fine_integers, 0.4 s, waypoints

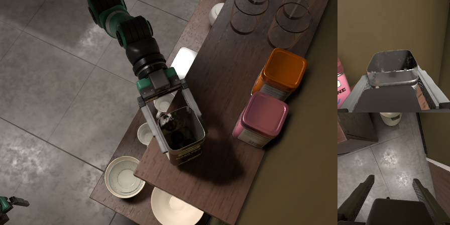R 375 -402 982, 0 0 -100, 0 -100 0, 80. L 603 71 1442, 97 -25 -7, -25 -97 0, 73. Base. Camera 713 -55 2076, -25 20 -95, 63 78 0
37526,-40222,98213,31409,5,7,8000,60336,7115,144249,21645,-2802,20139,7333,0,0,0

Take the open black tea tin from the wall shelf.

37534,-40233,98222,31411,5,10,8000,59228,-2763,143995,22085,-2859,19731,6832,-9,-4,-1
